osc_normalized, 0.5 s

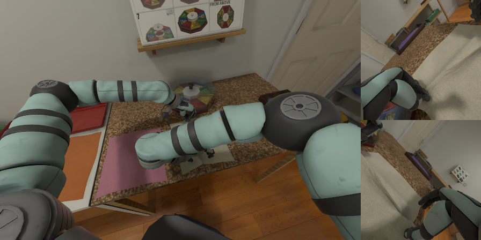R 391 62 838, 13 -21 -97, 51 -83 25, 54, tips 13 6 105, 17 73 105, 3 73 105. L 559 157 832, 0 -1 -100, -53 85 0, 0, tips 9 -41 99, 16 -29 100, 4 -50 104. Base. Head 20 36. Camera 202 33 1264, 60 28 -75, 33 -94 -8

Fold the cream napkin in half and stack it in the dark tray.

[-0.018, 0.036, 0.017, 0.099, 0.054, -0.001, -0.34, 0.000, 0.000, 0.000, 0.000, 0.000, 0.000, 0.000, 0.000, 0.000, 0.000, 0.000, 0.000, 0.000, 0.000, 0.000, 1.00, 0.000, 0.000, 0.000, 0.000, 0.000, 0.000, 0.000, 0.000, 0.000, 0.000, 0.000, 0.000, 0.000, 0.000]
